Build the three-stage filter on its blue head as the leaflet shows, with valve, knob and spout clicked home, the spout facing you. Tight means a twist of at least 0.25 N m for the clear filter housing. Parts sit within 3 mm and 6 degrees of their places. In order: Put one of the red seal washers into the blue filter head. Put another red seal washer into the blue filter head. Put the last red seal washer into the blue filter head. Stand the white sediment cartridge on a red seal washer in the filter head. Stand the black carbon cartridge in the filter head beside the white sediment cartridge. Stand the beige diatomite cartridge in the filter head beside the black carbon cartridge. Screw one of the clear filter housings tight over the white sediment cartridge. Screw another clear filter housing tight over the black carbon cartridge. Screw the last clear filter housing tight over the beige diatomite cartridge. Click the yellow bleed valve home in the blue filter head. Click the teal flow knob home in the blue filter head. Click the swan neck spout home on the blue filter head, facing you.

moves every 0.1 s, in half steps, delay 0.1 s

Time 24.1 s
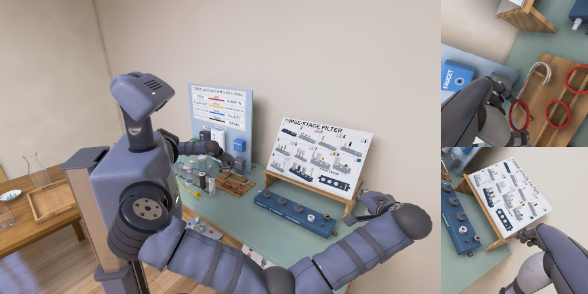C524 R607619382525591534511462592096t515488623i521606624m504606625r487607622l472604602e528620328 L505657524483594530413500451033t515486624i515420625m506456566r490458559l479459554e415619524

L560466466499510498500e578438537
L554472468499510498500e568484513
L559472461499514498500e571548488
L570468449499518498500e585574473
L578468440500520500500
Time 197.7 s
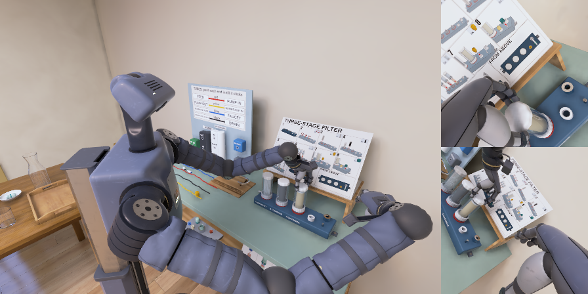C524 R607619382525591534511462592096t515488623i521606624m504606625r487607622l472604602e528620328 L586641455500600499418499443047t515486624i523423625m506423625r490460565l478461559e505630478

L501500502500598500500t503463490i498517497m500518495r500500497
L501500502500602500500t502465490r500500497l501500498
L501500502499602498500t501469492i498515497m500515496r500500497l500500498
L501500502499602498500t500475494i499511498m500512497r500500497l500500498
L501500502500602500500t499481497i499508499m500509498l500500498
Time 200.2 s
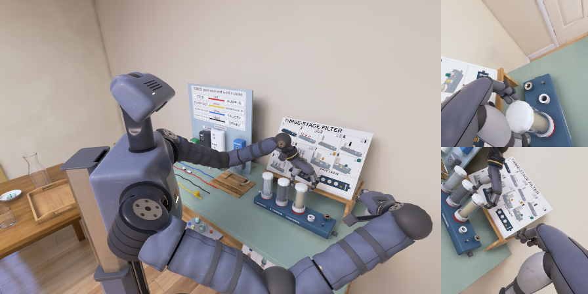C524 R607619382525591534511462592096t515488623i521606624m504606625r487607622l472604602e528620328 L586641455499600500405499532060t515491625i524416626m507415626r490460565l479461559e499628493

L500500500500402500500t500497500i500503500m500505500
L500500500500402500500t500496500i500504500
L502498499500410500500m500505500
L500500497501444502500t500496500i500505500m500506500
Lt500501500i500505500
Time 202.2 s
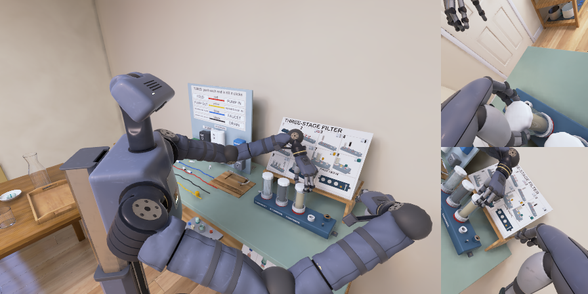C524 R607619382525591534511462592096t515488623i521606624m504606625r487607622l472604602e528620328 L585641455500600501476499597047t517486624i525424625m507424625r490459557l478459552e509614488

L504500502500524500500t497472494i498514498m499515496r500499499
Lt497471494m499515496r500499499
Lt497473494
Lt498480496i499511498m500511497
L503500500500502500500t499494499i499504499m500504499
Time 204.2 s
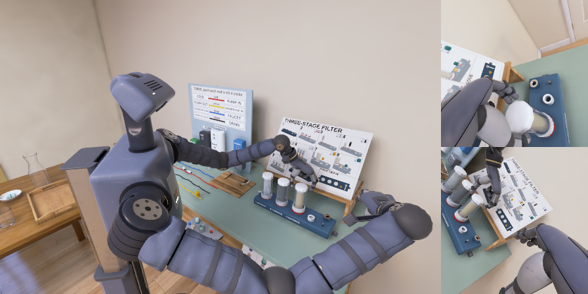C524 R607619382525591534511462592096t515488623i521606624m504606625r487607622l472604602e528620328 L586641455499600500401499515060t515491624i524415625m507416626r490460566l478460558e499628493

L502500499500402500500t500495500i500505500
L502498499500408500500t500495500i500505500m500505500
L499500498501444502500t500501500i500505500m500505500
Lt500501500i500501500m500501500
L500502503500500503500t501491500i499504500m499505499r500500499
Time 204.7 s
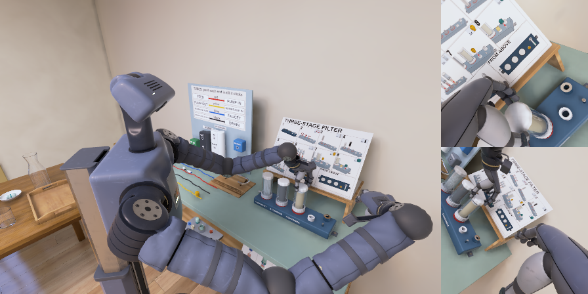C524 R607619382525591534511462592096t515488623i521606624m504606625r487607622l472604602e528620328 L586641455501600499419500442052t515488624i524421625m507421626r490460566l479461559e505629480

L500500503498512501500t502477496i499510498m499510497r500500497l500500498
L500500500500544500500t503464491i498517497m499517495
L500500500501580502500t502464490m500516495r500500497l501500497
L501500502500598500500t502464490i499517497m500518495r500500497
L501500502499602498500t501466491i499516497m500517495l501499498
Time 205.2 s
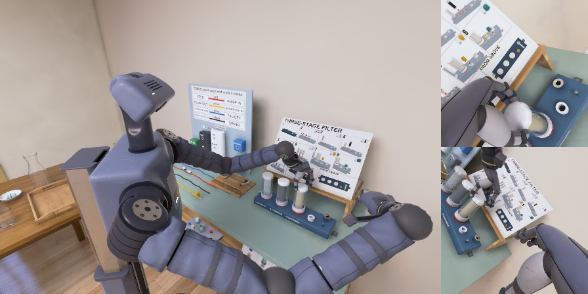C524 R607619382525591534511462592096t515488623i521606624m504606625r487607622l472604602e528620328 L586641455499600500405499468045t516484624i523424625m506424625r490460563l479460557e502629485

L501500502500602500500t500471492i499513497m500514496r500500497l500500498
L501500502500602500500t499478495i499510498m500511497l500500498
L501500502497602500500t498483497i499507499m500508498r500499497l500500498
L503500503497602500500t498487498i499505499m500506499r500499497l500499498
L503500503500602500500t497490499i499503500m500505499l500499498
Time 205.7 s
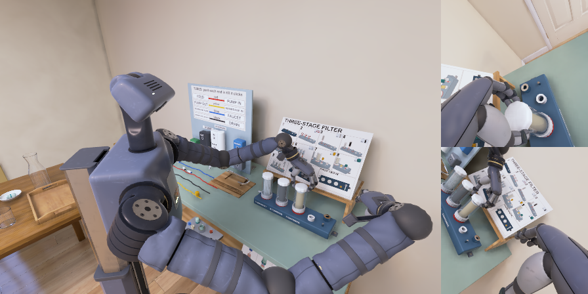C524 R607619382525591534511462592096t515488623i521606624m504606625r487607622l472604602e528620328 L586641455499600501417499556046t516485624i524425625m506424625r490460559l479460554e500625495

L503500503500602500500t497491499m500504499r500499498l500499498
L504500502500602500500t497487499i499505500m500506499
L504500502497596500500t497488499
L503500500497564500500t499496500i500502500m500502500r500500501l500500501
L503500500500528500500t499502500i500500499m500499500
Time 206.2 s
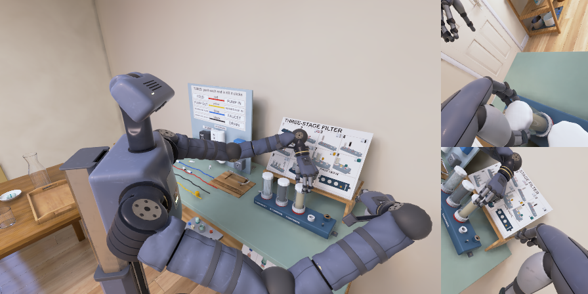C524 R607619382525591534511462592096t515488623i521606624m504606625r487607622l472604602e528620328 L585641455500600501492499600047t517485625i524423626m506423625r490459557l478459551e512610485

Lt499503500i500498500m500498500
L501500502500498500500t499504500i500497500m500497500
L501500502500486500500t499505500i500496500m500496500
L500500500500472500500i500494500m500494500r500500502l501502502
L500500500500444500500t499502500i500496500l500501503
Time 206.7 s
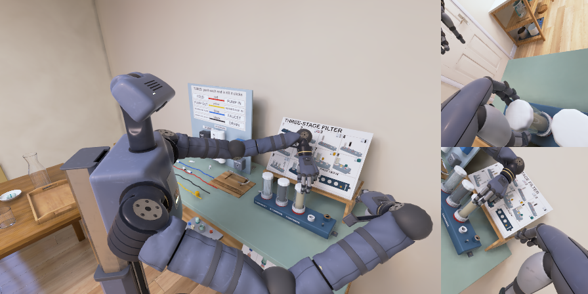C524 R607619382525591534511462592096t515488623i521606624m504606625r487607622l472604602e528620328 L586641455500600501500499600054t517489625i524420626m506420626r490459558l478459552e514608483

L498500501500418500500r500501506l500501502
L498500501500404500500t499500500l500500502
L497498500500402500500r500501504
L499498498499402498500l500500502
L500500497499402498500r500500502
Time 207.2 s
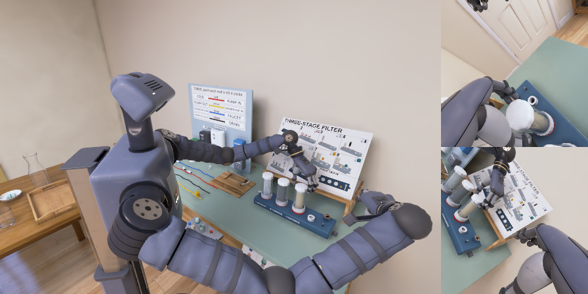C524 R607619382525591534511462592096t515488623i521606624m504606625r487607622l472604602e528620328 L586641455499600501435498576061t516491625i524416626m506415626r491460564l478460556e502621494

L500500497498402501500l500500502
L500500497498402501500
L499500498500402500500l501501502
L500500500500402500500t499497500i500504500m500504500l501501502
L500500500500402500500t499490500i500505500m500505500
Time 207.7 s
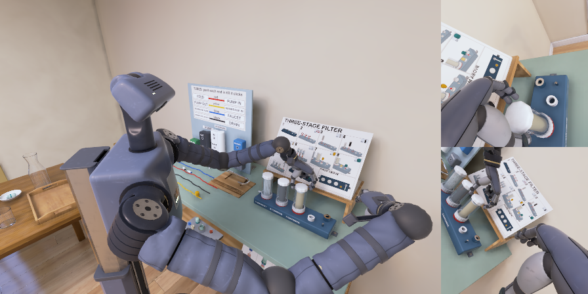C524 R607619382525591534511462592096t515488623i521606624m504606625r487607622l472604602e528620328 L586641455499600499400499497061t516491625i524416626m506415626r491460566l478460558e499628492

L502498499501410502500m500505500
L500498497501444502500t500501500i500505500m500505500
Lt502499500i499502500m500502500
L500502503501500502500t502488498i499506499m500506498r499500499l500499498
L500502503501512502500t502473495i499511498m500511497r500500497l500500497
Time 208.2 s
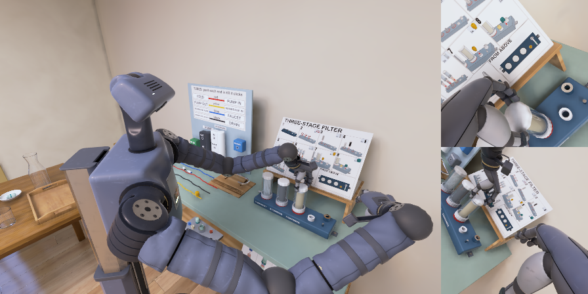C524 R607619382525591534511462592096t515488623i521606624m504606625r487607622l472604602e528620328 L586641455500600499420500441051t514488625i524422626m506422626r491460566l479461560e505628481

L498502501501544502500t503463490i499517497m500517495l501500497
L501500502501580502500i499516497r500500497l501500497
L501500502498598501500t502464490i498518496m499518495r500500497
L500500503498602501500t502467491i498516497m499517496l500500498
L500502503499602498500t501472493i498513497m500513496r500500497l500500498
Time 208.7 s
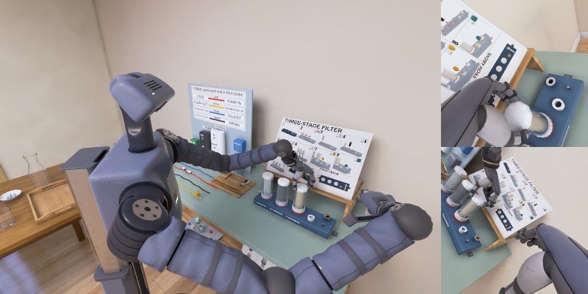C524 R607619382525591534511462592096t515488623i521606624m504606625r487607622l472604602e528620328 L586641455499600500401499485045t516485625i524425625m506424625r490460562l479461556e501628489

L503502503499602498500t499479496i499510499m500510498l500500498
L503502503500602500500t498484497i499507499m501507498r500499497l500499498
L503502503498602501500t497488498i499505499m500505499l500499498
L503502503498604501500t497491499i499504500m500504500
L503502503497604500500t496490499r499499499l500499499
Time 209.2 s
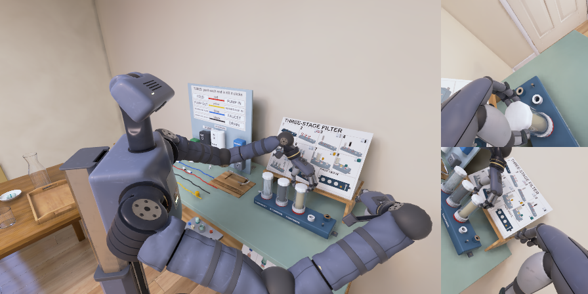C524 R607619382525591534511462592096t515488623i521606624m504606625r487607622l472604602e528620328 L585642455499600501428498569046t517486624i524424625m506424625r491459558l479460553e501622495

L503502503499602498500t497484498i499508499m500507499
L504502502500596500500t497476495i499512498m500511497r499498499
L504500502500562500500
Lt497479496i499511498l500499499
L504500502499506498500t496480496i499510498m500510497r500499499
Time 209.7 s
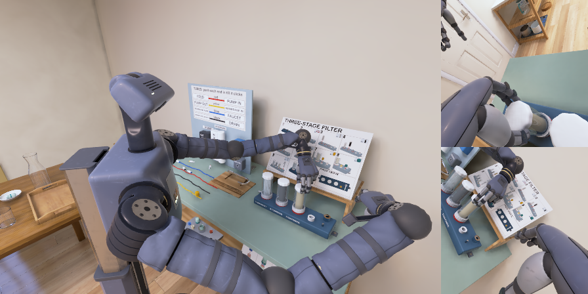C524 R607619382525591534511462592096t515488623i521606624m504606625r487607622l472604602e528620328 L585642455499600501501499600046t517485625i524424626m507424625r490458557l478459552e514608484

Lt496482497m500509498
L504500502500500500500t496483497i499509498
hold
hold
L504500502500502500500t497487498i499507499m499507498
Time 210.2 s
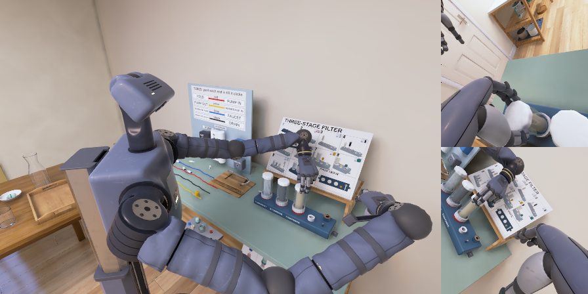C524 R607619382525591534511462592096t515488623i521606624m504606625r487607622l472604602e528620328 L585642455499600501503499600046t516485624i525424625m507423625r490457556l478458551e514607483

L506500501500504500500t499496500i499502500m500503500
L506500501500502500500t500501500i500499500m500499500
L504500502499496498500t500502500i500498500m500498500
L504500502499486498500t499503500i500497500m500497500
L503500500500472500500t499504500i500496500m500496500
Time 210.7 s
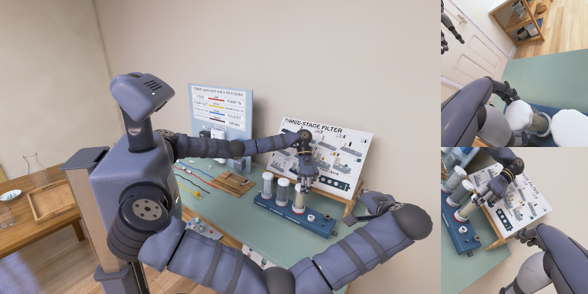C524 R607619382525591534511462592096t515488623i521606624m504606625r487607622l472604602e528620328 L586642455500600501502499600050t517487625i525421625m507421625r490457556l478458551e514607483

L500500500500444500500t499505500i499494500m500495500r500502504l500502504
L497500500500418500500t499503500r500501503l500501503
L496500501500406500500r500502507l501502506
L497498500500404500500t499500500m499499500r500500504
L500498497499402498500r500500504l500500503
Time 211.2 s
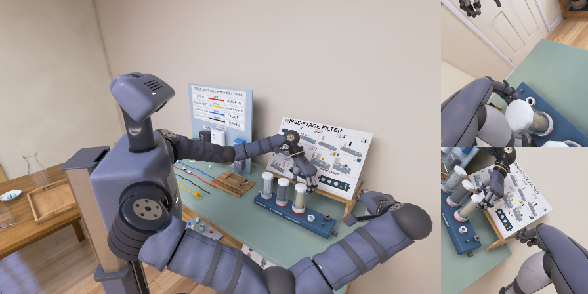C524 R607619382525591534511462592096t515488623i521606624m504606625r487607622l472604602e528620328 L586642455499600501442498581061t516491625i524415625m507416625r490459561l478460555e504619493

L500500497499402498500r500500502l500500502
L500500497500402500500i500501500r500500502l500500502
L500498497498402501500l501501502
L502500499500402500500r500500502
L500500500500402500500t500497500i500504500m500504500r500501502
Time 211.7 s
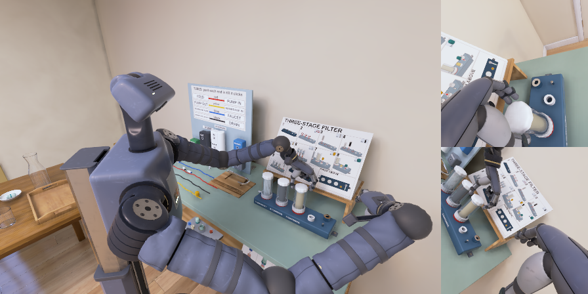C524 R607619382525591534511462592096t515488623i521606624m504606625r487607622l472604602e528620328 L586642455499600499400499506060t515491625i524416625m506416625r490459565l478461559e499626494

L500500500500402500500t500491500i500505500m500505500r500501501
L500498500500408500500i500505500m500505500
L500500497501444502500t500496500i500505500m500505500
L500500497t502498500i500501500m500501500
L501500502501500502500t502488498i499506499m500506498r500500498l500500499
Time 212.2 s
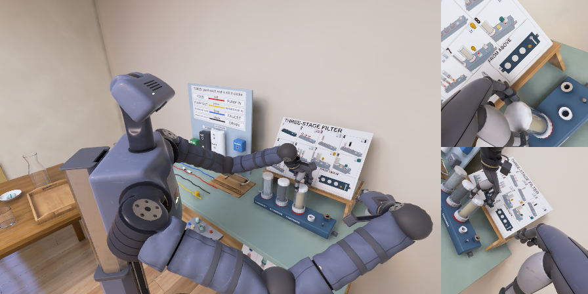C524 R607619382525591534511462592096t515488623i521606624m504606625r487607622l472604602e528620328 L586642455500600499419500441049t513486625i524422625m506422626r490460566l479461559e505628482

L501500502501510502500t503474494i499511498m500511496r500500497l501500497
L501500502501544502500t504465491i498516497m500516495
L501500502500580500500m500514496r500500497
L501500502498598501500t503464490i498518497m500517496r500500497l501500497
L501500502498602501500t503466491i499516497m500516496e474486556
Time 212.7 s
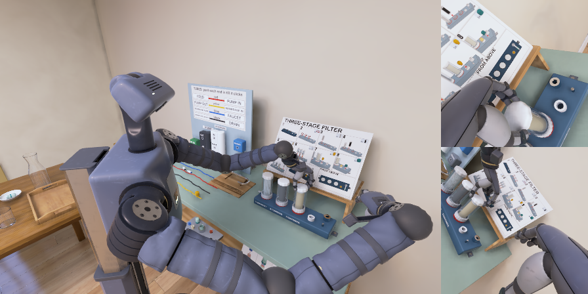C524 R607619382525591534511462592096t515488623i521606624m504606625r487607622l472604602e528620328 L586642455499600500403499476045t515484624i523424625m506424624r490460563l479461556e502628487

L501500502499604498500t501470493i499515498m500514497r500500497
L501500502499602498500t500476495i499511498m500510498r500500497l500500498
L501502502500602500500t499482497i499508499m500507499l500500498
L501502502498602501500t499486498i499505499m500505499r500499497l500499498
L503502503498604501500t498490498i499504499m500504499
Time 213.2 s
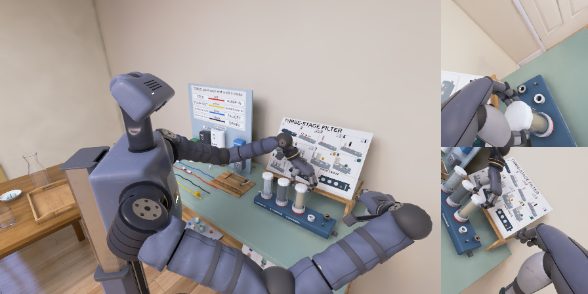C524 R607619382525591534511462592096t515488623i521606624m504606625r487607622l472604602e528620328 L585642455499600501422499563046t515485625i524424625m506424625r490460558l479461553e499623497

L504502502498604501500t498492499i499503500m500503500l500499499
L503502500500602500500t497489498i499505499m500504499r499498499l500499500
L501500502499596498500t498490499r500499500
L501500502499564498500t499496500i500502500m500502500
L503500500500528500500t500501500i500499500m500499500r500501500l500501500
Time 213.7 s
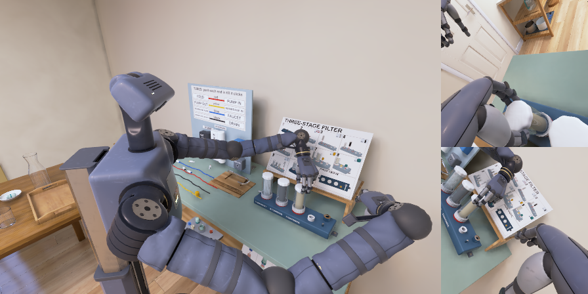C524 R607619382525591534511462592096t515488623i521606624m504606625r487607622l472604602e528620328 L585642455500600501498499600047t516485624i524423625m506423625r490458557l479459552e512610486

L503500500500506500500t499502500i500498500m500498500r500501500
L501500502500496500500t499503500i500497500m500496500
L501500502500486500500t499504500i500496500m500496500
L500500500500472500500t499504500i500494500m500495500r500501502l500500503
L498500501500444500500i500496500m500496500r500501506
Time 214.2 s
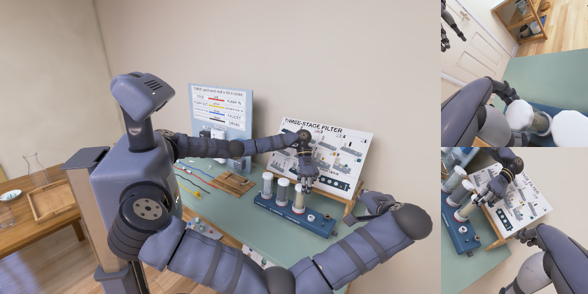C524 R607619382525591534511462592096t515488623i521606624m504606625r487607622l472604602e528620328 L586642455500600501497499600055t516489624i524419625m506419625r490459557l478460552e513608484

L498500501500418500500l500499504
L498500501500406500500l501501504
L497500500498404501500r500500502l501501504
L499498498497402500500r500500502
L500498497499402498500t500499500l500500502
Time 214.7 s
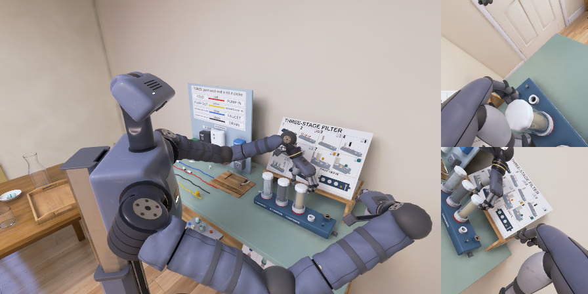C524 R607619382525591534511462592096t515488623i521606624m504606625r487607622l472604602e528620328 L586642455499600501428499570060t515491624i524416625m506416625r490460564l479461558e502620495

L500500497500402500500r500500502
L499500498500402500500
L500500497500402500500r500499501
L502500499500402500500t500496500i499505500m500504500
L502500499500402500500t500495500m500505500
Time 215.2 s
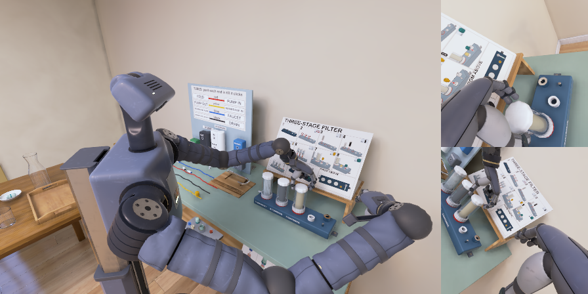C524 R607619382525591534511462592096t515488623i521606624m504606625r487607622l472604602e528620328 L586642455500600499401499488060t515491624i524416625m506416625r490460566l479461559e499626494

L500500500501408502500i500505500m500505500
L499500498501442502500t500501500i500505500m500505500
L499500498501480502500t500497500i500501500m500501500
L501500502501502502500t501486499i499506500m500505499r500500498l500500499
L500500503500512503500t502471495i499512498m500512497r500500497l501500497
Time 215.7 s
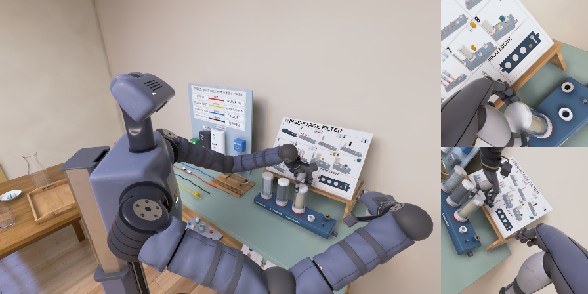C524 R607619382525591534511462592096t515488623i521606624m504606625r487607622l472604602e528620328 L586642455500600499420500440050t515488624i524423625m506422625r490459566l479461559e505627483

L498500501498544501500t503463490i499517497m500517495
L501500502500580500500t502465490r500500497
L501500502500598500500t502464490i498518496m500518495r500500497l501500498
L501500502500602500500t501468492i498516497m500516496l500500498
L501500502500602500500t500473494i498513498m499513497r499500497l500500498
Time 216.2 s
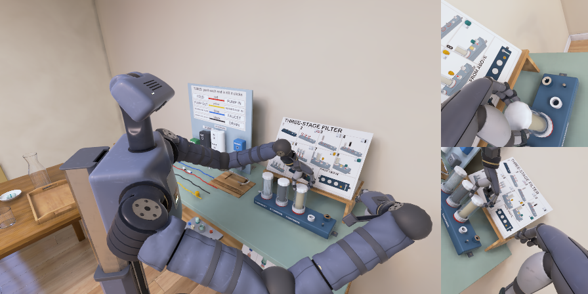C524 R607619382525591534511462592096t515488623i521606624m504606625r487607622l472604602e528620328 L586642455499600500400499494045t516484625i524425625m506424625r491460561l479461556e500627491

L501502502500602500500t499480496i499509498m500509498l500500498
L503502503497602500500t498485498i499507499m500507499r500499497l500499498
L503502503497602500500t498488498i500505499m500505499l500499498
L503502503497602500500t497491499i500504500m500504500r500499498l500499498
L503502503500604500500i500503500r499499499l500499499
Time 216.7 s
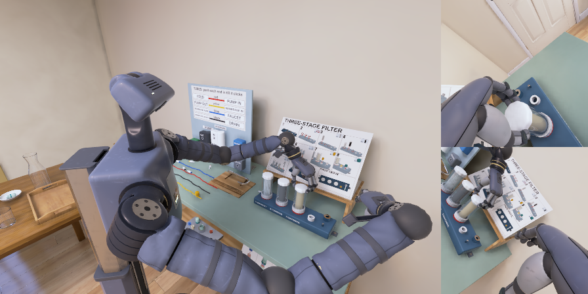C524 R607619382525591534511462592096t515488623i521606624m504606625r487607622l472604602e528620328 L585642455499600501435499576046t517486625i524424625m506424625r490459558l479460553e501621496

L504502502500604500500t497486498i499506499m500506499r499499499
L504502502500596500500t497481496i499510498m500509497r500498499
L504500502497562500500l500499499
Lt497480496i498511498m500511497r500499499
Lt497478496i498511498
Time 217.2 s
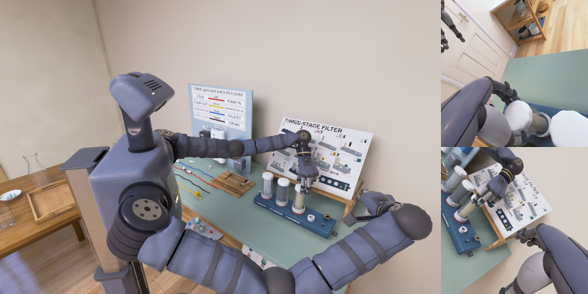C524 R607619382525591534511462592096t515488623i521606624m504606625r487607622l472604602e528620328 L585642455500600500502500600046t517485624i525424625m507424625r490457556l478459551e513607484

Lt497477495i498512498m499512497
Lt498482497i499509499m500509498
L503500500500502500500t499494500i500503500m500503500
L503500500500504500500t500501500i500499500m500499500
L503500500500502500500t500502500i500498500m500498500
L503500500500496500500t499503500i500497500m500497500
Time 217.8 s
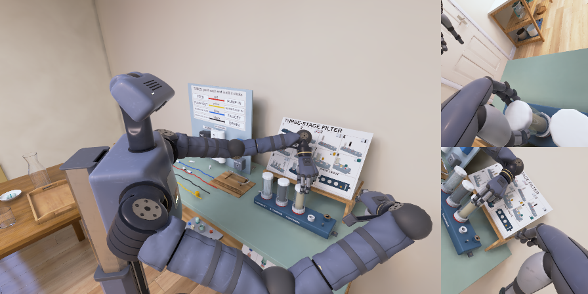C524 R607619382525591534511462592096t515488623i521606624m504606625r487607622l472604602e528620328 L585642455500600500504500600048t517486625i525423626m507423626r490457556l478458551e514607484

L503500500500486500500t499504500i500496500m500496500
L500500500500472500500t499505500i499494500m500495500r500502504l501502504
L498500501500444500500t499503500m500496500r500501504l500501503
L498500501500418500500t499501500r500502507l501502506
L498500501500406500500t499500500l500501503
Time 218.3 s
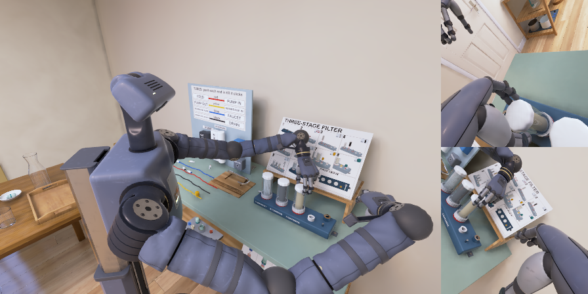C524 R607619382525591534511462592096t515488623i521606624m504606625r487607622l472604602e528620328 L586642455499600501481499598059t517491625i524416626m507417625r490459559l478460554e510612488

L499500498500404500500t499500500r500500504l500500503
L499498498500402500500r500500502l500500502
L500498497500402500500r500500502
L500500497499402498500l501501502
L499500498499402498500r500500502
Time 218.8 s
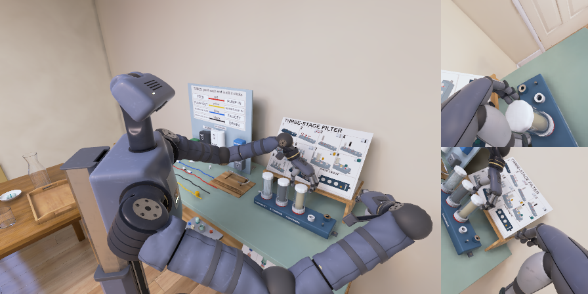C524 R607619382525591534511462592096t515488623i521606624m504606625r487607622l472604602e528620328 L586642455499600501412499548060t515491625i524415626m507416625r490459564l478460558e499623498

L499500498500402500500
L500500500500402500500t500496500i500504500m500504500
L502500499500402500500t500495500m500505500e533500446
L500500497501408502500i500505500m500505500
L499500498501442502500t500501500i500505500m500505500
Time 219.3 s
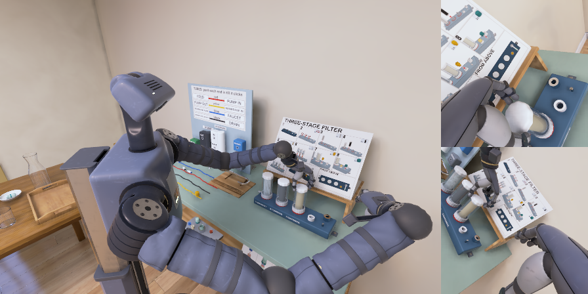C524 R607619382525591534511462592096t515488623i521606624m504606625r487607622l472604602e528620328 L586642455500600499407500462055t515489625i524418626m507419626r490459566l479461559e502626489

Lt500501500i500505500m500504500
L500500503500500503500t500494499m500503499
L500500500498512501500t501479497i499508499m499509498r500500497l500499498
L500500500500546500500t502466492i498514497m499515495l501500497
L500500500500580500500t502464491i498515497m499517495r500500497
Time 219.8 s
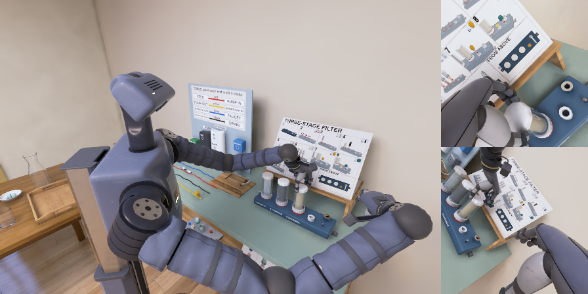C524 R607619382525591534511462592096t515488623i521606624m504606625r487607622l472604602e528620328 L586642455500600499418499443048t515486624i524424626m507423625r490459566l479461559e505626484

L500500503500598500500t502464490i499517496m500519494r500500497l501499497
L500500503500602500500t502466491m500518495r500500497l501500497
L501500502500602500500t501471493i499514497m500515496
L501500502500600500500t500477495i498510498m500512497r500500497l500500498
L501500502499602498500t499482497i499507499m500509498l500500498
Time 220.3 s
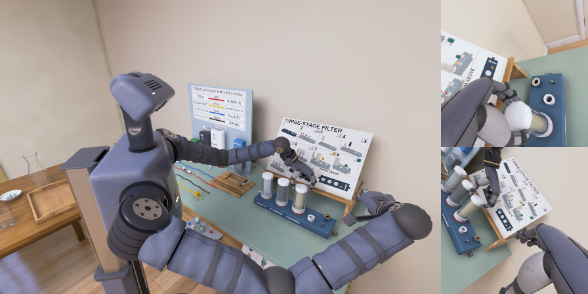C524 R607619382525591534511462592096t515488623i521606624m504606625r487607622l472604602e528620328 L586642455499600501402499522045t516485624i524425625m506424625r490459561l479461554e498624497

L503500503497602500500t498487498i499505499m500507498r500499497
L503500503498602501500t497490499i500504500m500505499l500499498
L503500503500602500500t496492499i499503500m500504499
L503500503499602498500t496489499i499505500m500507499r499499499
L504500502497596500500t497489499i499505499m500506499
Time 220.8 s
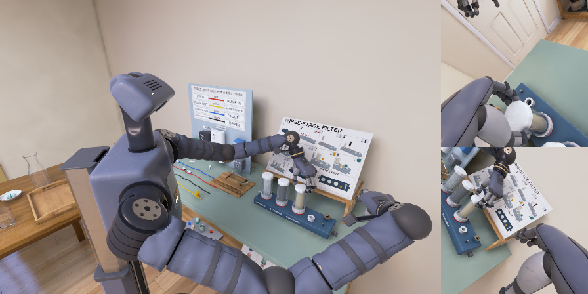C524 R607619382525591534511462592096t515488623i521606624m504606625r487607622l472604602e528620328 L585642455499600501458498591047t517486624i524424626m506424625r490459558l479460552e505616493

L504500502498564501500t499497500i500502500m500502500r500499500
L503500500500528500500t500501500i500499500m500499500r501501500
L503500500502506499500t499503500i500498500m500498500
L501500502500496500500t499504500i500497500m500497500
L501500502500486500500t499505500i500496500m500496500
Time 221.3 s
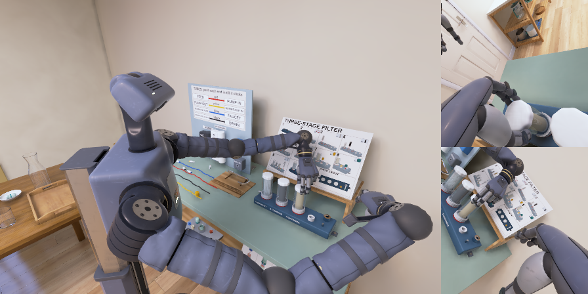C524 R607619382525591534511462592096t515488623i521606624m504606625r487607622l472604602e528620328 L586643455500600501504499600050t518487625i524422626m507422626r491459557l479459551e514606484

L500500500500472500500t499504500i500493500m500494500r500501502l500502502
L498500501501444502500t498502500i499495500r499499505l500501505
L498500501500418500500r499501505l500501504
L498500501499404498500t499499500i499500500l500500503
L497500500500402500500r500500502l500500502
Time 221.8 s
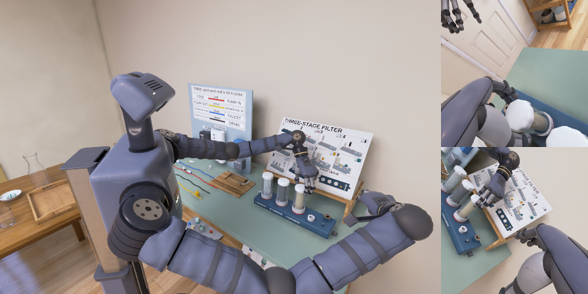C524 R607619382525591534511462592096t515488623i521606624m504606625r487607622l472604602e528620328 L586643455499600501466498594061t516492625i524415626m507416626r490459561l479461555e507615492

L499498498498402501500r500499503
L499498496497402500500r500500502l501500502
L500500497500402500500r500500502
L500500497500402500500r500500502l500500502
L500500500500402500500l500500502
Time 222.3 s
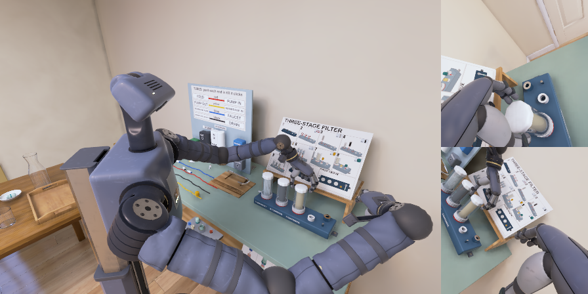C524 R607619382525591534511462592096t515488623i521606624m504606625r487607622l472604602e528620328 L586643455499600500405499532060t516491625i523415626m507416626r490460565l479461558e498623498

L500500500500402500500t499497500i500503500m500505500r500500501
L502500499500402500500t499496500i500509500e533500446
L502498499501408502500m500505500
L500498500501444502500t500496500i500505500m500506500
L499500498i500500499m500502499
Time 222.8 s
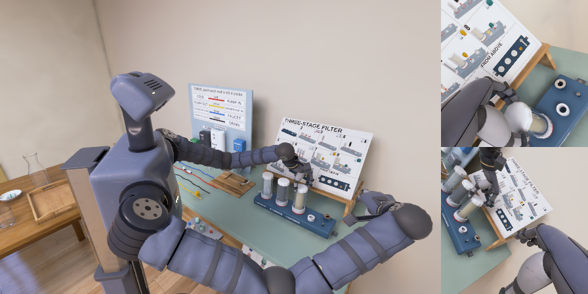C524 R607619382525591534511462592096t515488623i521606624m504606625r487607622l472604602e528619328 L586642455500600499415499448052t514488625i523422626m507420626r490459566l479461560e504625487

L498502501501500502500t501486498i500505499m500506498r500500498l500500498
L498502501501510502500t503473494i499512497m499512496r500500497l501500497
L501500502500544500500t503465491i499516497m499516495
L501500502500580500500t502467492r500500497l501499497
L501500502500598500500t502465490i499518496m500518495r500500497
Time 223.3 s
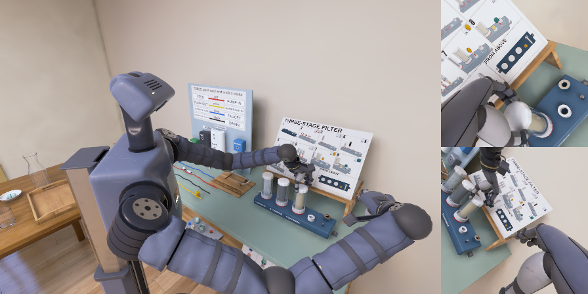C524 R607619382525591534511462592096t515488623i521606624m504606625r487607622l472604602e528620328 L586643455499600500412499452045t515485624i523425625m506424625r490459564l479461557e504625487

L500500503500602500500t502467491i498517497m500516496l501500498
L501500502500602500500t501472493i498514497m500514496r500500497l500500498
L501500502498602501500t499477495i498512498m500511497l500500498
L503500503497602500500t498483497i499509499m500509498r500500497l500500498
L503502503497602500500t498487498i500507499m500506499r500499497l500499498
